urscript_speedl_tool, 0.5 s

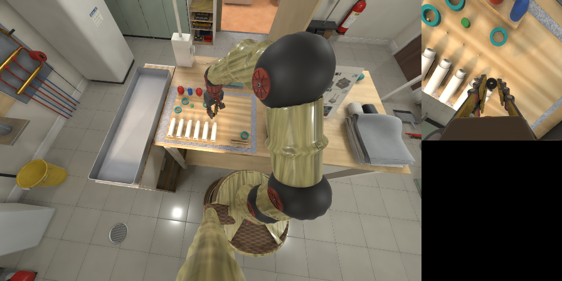R 15 715 474, -1 100 1, 85 0 52, 25. Base. Camera 794, 0 92 38, 100 0 0

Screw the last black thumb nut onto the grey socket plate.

speedl(in_tool([-0.190, 0.133, -0.057, 0.01, 0.00, -0.57]), a=5)
rq_move(253)
set_base([0.000, 0.000, 0.000])
